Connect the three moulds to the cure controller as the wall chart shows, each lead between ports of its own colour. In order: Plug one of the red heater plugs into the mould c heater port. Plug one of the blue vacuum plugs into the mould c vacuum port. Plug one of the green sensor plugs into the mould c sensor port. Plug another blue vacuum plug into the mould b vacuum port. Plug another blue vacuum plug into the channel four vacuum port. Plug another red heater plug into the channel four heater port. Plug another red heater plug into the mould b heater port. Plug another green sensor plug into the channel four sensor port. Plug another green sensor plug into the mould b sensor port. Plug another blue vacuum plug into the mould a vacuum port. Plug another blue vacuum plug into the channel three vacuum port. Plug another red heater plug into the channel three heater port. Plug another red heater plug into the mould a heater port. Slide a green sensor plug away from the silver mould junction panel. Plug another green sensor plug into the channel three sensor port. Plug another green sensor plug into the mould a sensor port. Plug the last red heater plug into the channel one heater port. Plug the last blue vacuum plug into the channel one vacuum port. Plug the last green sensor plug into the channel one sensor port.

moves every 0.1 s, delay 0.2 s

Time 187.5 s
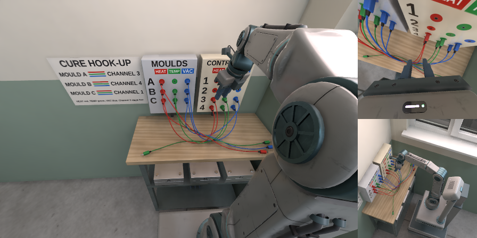C540 R541573375486595528588499547028e537521272

R441506473496468497500
R437516477498468499500
R436521481499468501500
R436522482501468503500
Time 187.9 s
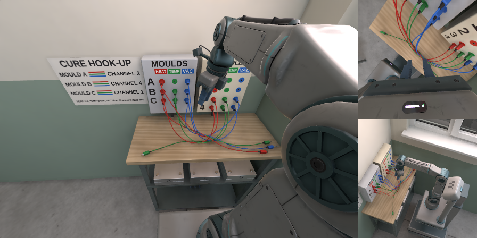C540 R516573361482597513556500583028e536521267

R437522483502469507500
R438521483502470511500
R440521484501471513500
R442523485500472515500
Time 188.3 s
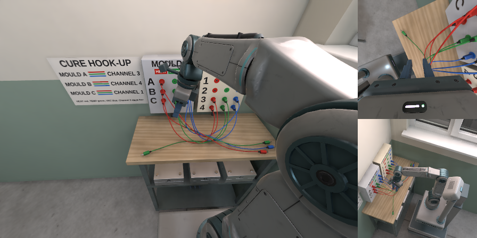C540 R494580355472596506520500598028e536521267

R448531486499473514500
R458543489498474512500
R471555492498478509500
R486561497499484505500
